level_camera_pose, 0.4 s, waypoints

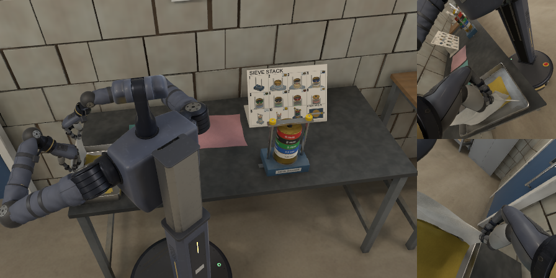R -653 1156 1245, -2 100 -1, -99 -3 -14, 0, tips 16 31 123, 18 45 124, 6 43 124, -10 43 56, -22 42 51. L -603 1156 1048, 3 100 0, -99 3 -14, 0, tips 16 -29 123, 19 -45 124, 6 -41 122, -10 -43 56, -22 -42 51. Base. Camera 1324, -2 69 72, 100 3 0
R337789561498600499401497486000t500500500i500500500m500500500r500500500l500500500 L349789512503600500401503486000t500500500i500500500m500500500r500500500l500500500 B500500500

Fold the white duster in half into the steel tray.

R343796562497600499401497486000t501519494i502492496m499494496l501500500 L356796513502600500401502486000t501480494i501508496m499505497l501501501
